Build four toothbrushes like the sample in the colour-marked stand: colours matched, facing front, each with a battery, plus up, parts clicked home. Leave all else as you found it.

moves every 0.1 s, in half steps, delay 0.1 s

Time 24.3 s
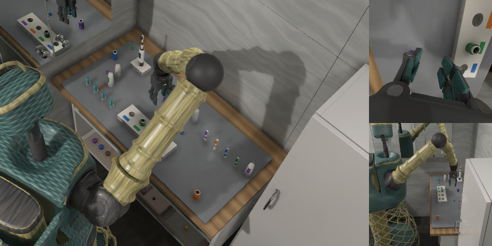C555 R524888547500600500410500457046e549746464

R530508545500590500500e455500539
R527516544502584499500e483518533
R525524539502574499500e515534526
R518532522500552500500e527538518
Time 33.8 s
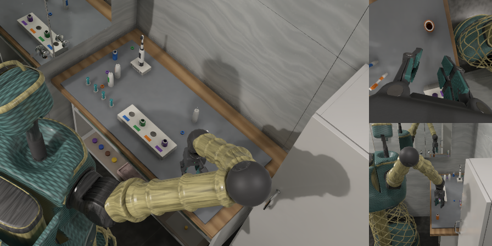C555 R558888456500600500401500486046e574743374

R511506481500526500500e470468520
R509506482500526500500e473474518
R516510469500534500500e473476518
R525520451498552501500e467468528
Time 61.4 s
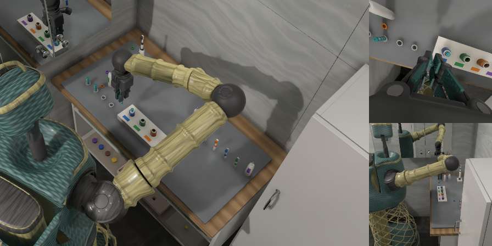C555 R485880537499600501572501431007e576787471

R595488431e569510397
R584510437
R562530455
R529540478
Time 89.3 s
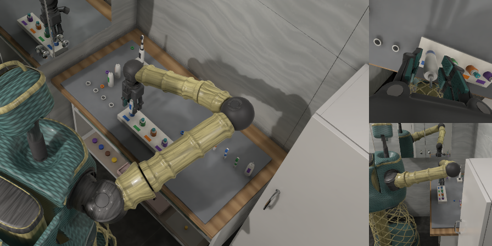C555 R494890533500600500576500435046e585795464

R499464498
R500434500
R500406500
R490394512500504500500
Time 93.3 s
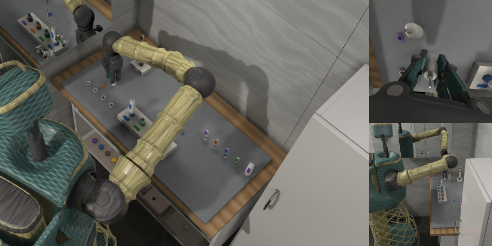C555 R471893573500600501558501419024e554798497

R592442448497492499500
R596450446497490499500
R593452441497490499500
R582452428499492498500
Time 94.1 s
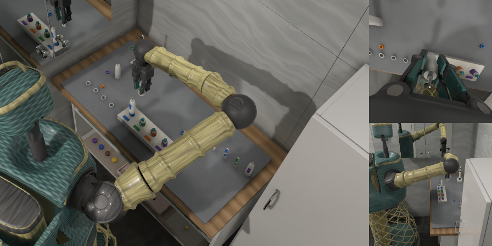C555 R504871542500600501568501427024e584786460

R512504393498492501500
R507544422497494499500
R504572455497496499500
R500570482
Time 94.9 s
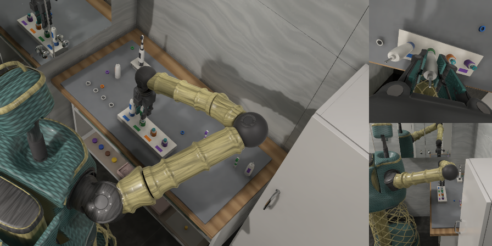C555 R506884521500600500572500431024e593790446

hold
hold
R497506499500496500500
R497512499500492500500
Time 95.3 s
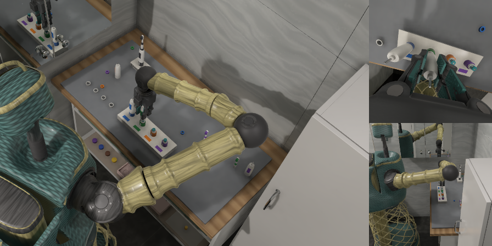C555 R506884521500600500573500431024e594791446

R500516500500494500500
R500516500
R500514500
R500514500
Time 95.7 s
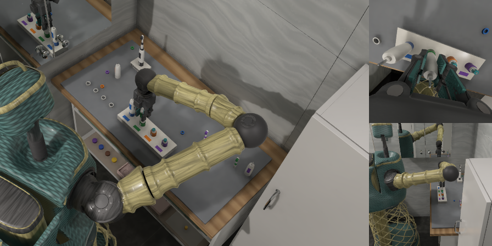C555 R506887521500600500575500434024e594793447

R500516500
R498518501
R498522501
R500532500
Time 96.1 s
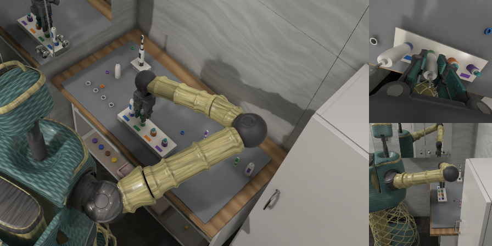C555 R506890521500600500575500434024e594794448

R500532500
hold
R500520500
R500510500
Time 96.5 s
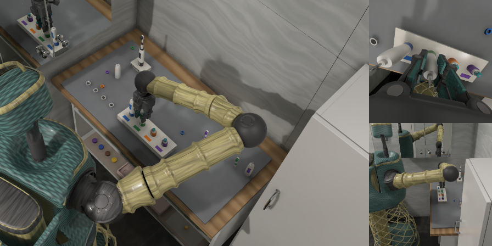C555 R506890521500600501575500434024e594794448

R499500498
R499494498
R499492498
hold
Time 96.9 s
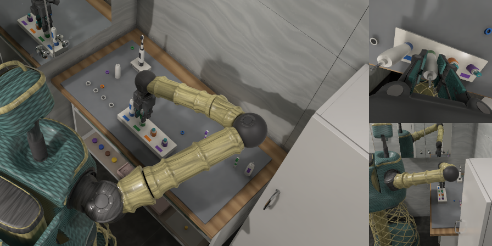C555 R506890521500600500575500434024e594794447

hold
hold
R500504500
R500508500
R498508501
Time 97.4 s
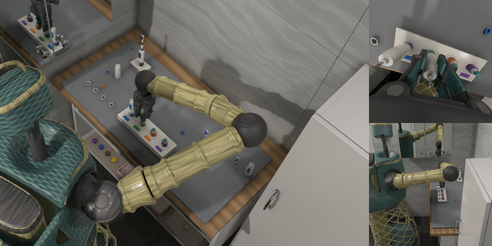C555 R506890521500600500575500434024e594794447

hold
hold
R500502500500500500522
hold
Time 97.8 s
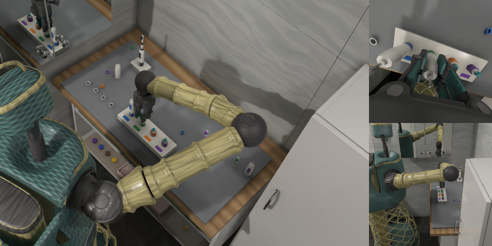C555 R506890521500600500575500434024e594794448

hold
hold
R497488499
R499466498
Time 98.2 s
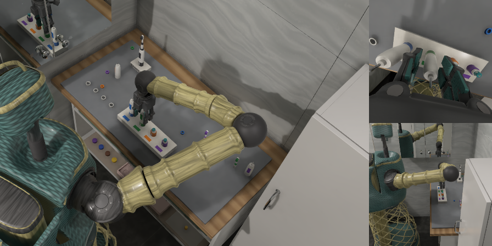C555 R506890521500600500575500434046e594794448

R500434500e501476479
R500404500500502500500
R494400510500524500500
R486414525501560502500
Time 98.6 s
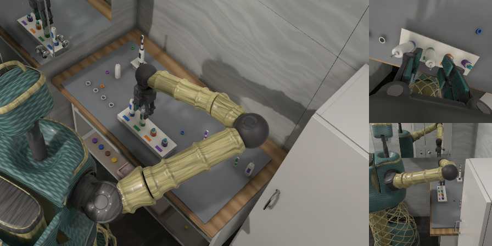C555 R507877521500600500575500433046e594788443

R478440545502586504500
R473466557502594504500
R470484560502594504500
R470494560503596505500
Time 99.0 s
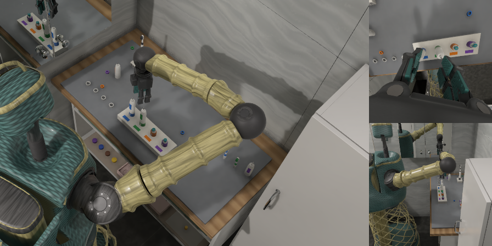C555 R502863529499600502527502404046e587777447

R472500559503596505500
R475504556503596505500
R474506554503594505500
R473508552502594508500
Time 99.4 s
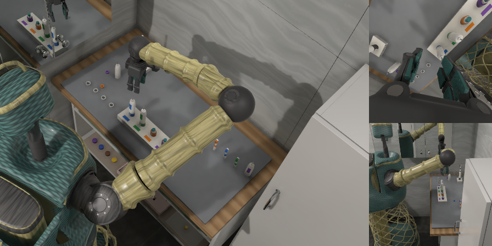C555 R496863544498600504448503415046e574767459

R475510551502596508500
R476510550502596508500
R475510549502594508500
R475512549502594508500
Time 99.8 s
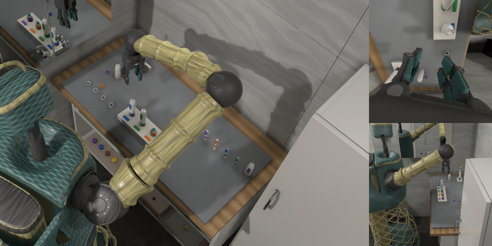C555 R491865554497600506407499462046e566763465

R476512550501594511500
R476510550501594511500
R476512550501594511500
R474512549499594512500
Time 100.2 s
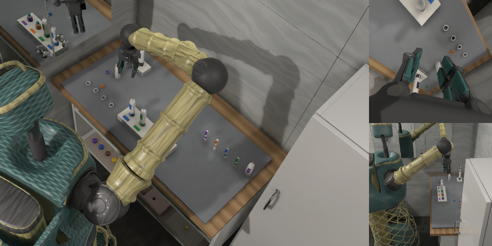C555 R486867565496600509406493533046e554758473

R473514552499594512500
R475516556499594512500
R473518557500594513500
R471522558500594513500
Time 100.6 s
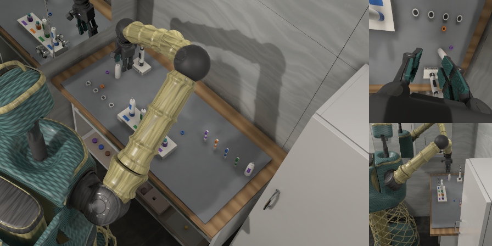C555 R480871577495599511451488586046e539754481

R473528557498590514500e417496540
R474534554497584513500e422504540
R480536540498566510500e440510533
R490536521501540506500
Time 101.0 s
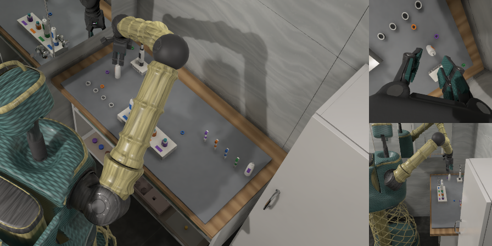C555 R474877589493599513518488598046e522754490

R498526505502520504500
R500512500
hold
hold
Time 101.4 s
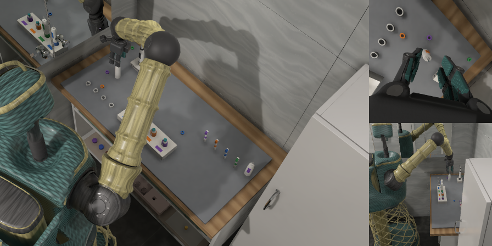C555 R473882592493599515538489592046e517756493

R499500498500500500500
R499502498499492498500
R499508498500478496500
R500520500502470495500
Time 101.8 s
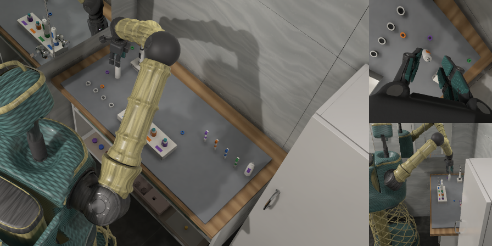C555 R473883592493599514533489594046e517756493

R500532500503468496500
R500544500503474496500
R500554500
R499556498
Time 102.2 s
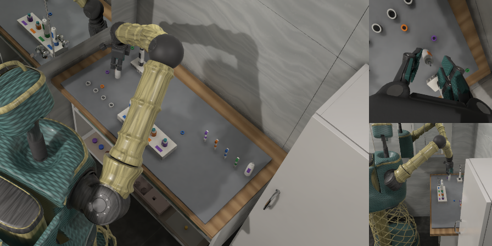C555 R473891592493599515513486598046e520762496

R499552498
R500542500
R500530500
R500516500
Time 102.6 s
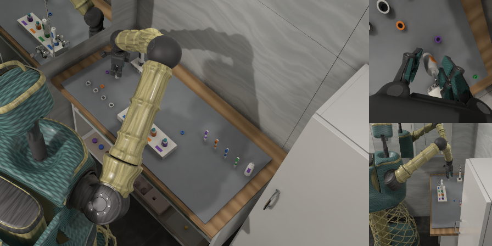C555 R473901592493599515513486598046e519767500

hold
hold
hold
R500500500500500500460
R500500500500500500460
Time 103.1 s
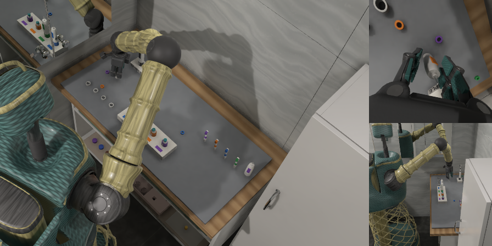C555 R473903592494599515513486598046e519768501

R500500500500500500460
R498500501500500500474
hold
hold
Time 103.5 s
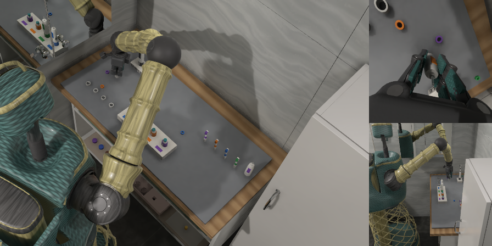C555 R473902592494599514513487598024e519768501

R502490499
R504470495500496500500
R519450481499492498500
R544440459497486499500
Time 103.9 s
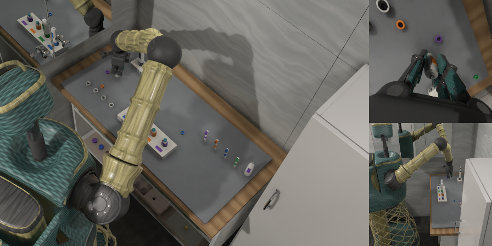C555 R473900591494599514512486598024e520767500

R564442440496478497500
R577450431496474497500e574462435
R579460426494474496500
R577462422494472496500
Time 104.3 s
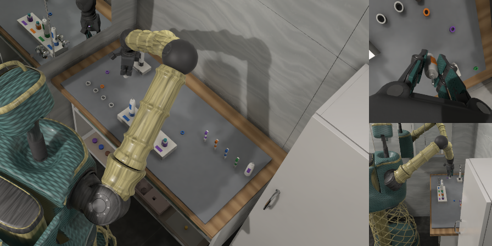C555 R486888580493599512497487599024e533758487

R575464419494470496500
R568464413494468496500
R561464408492468497500
R553464406492468497500
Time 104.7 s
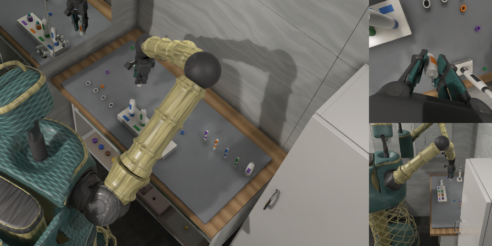C555 R502880562494600508475491596024e551753470

R545466400492468497500
R538466395492468497500
R531466394493468499500
R525470391493468499500
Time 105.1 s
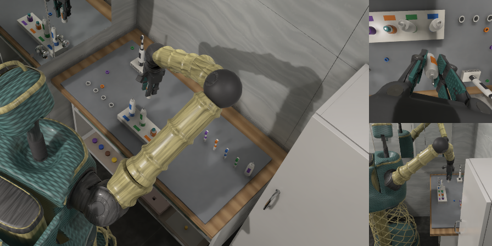C555 R512872541494600502453496588024e564749451

R522484390493470499500
R520506391494474501500
R517534410494476501500
R511562443496480500500
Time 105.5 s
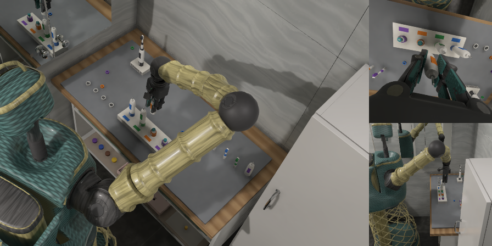C555 R517869517494600497434498576024e575749431

R504570473496486500500
R500556491
R498532496
R499512498
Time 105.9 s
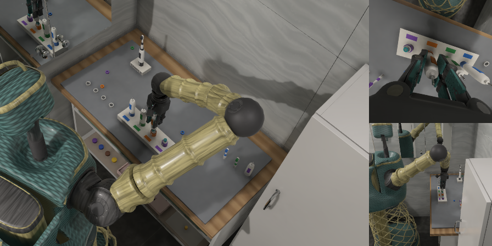C555 R519882509494600494427500568024e579754432

hold
hold
hold
hold
R500500500503494501500
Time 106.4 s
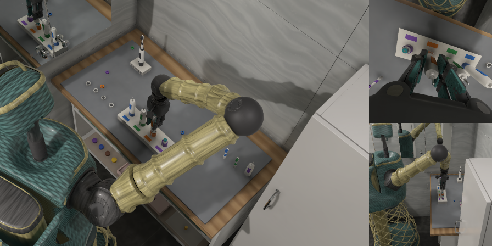C555 R519884509494600494427500568024e579755433

R501504502505488502500
R503506501505488502500
R501506502505488502500
R501510502
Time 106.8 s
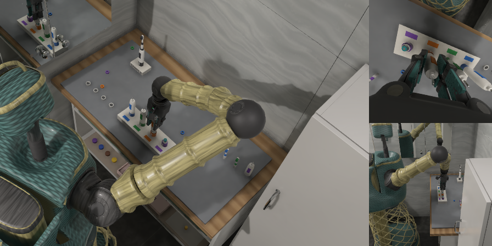C555 R519885509493600497421496561024e581757432

R500516500
R500516500
R498514501
R498514501
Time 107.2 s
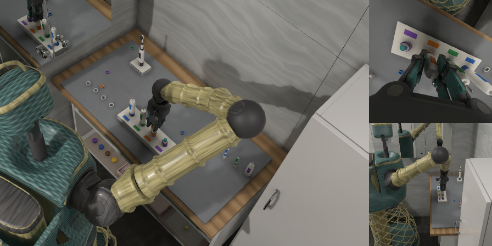C555 R519888509493600497421496561024e581758434

R499518498
R499524498
R499530498
R498532501
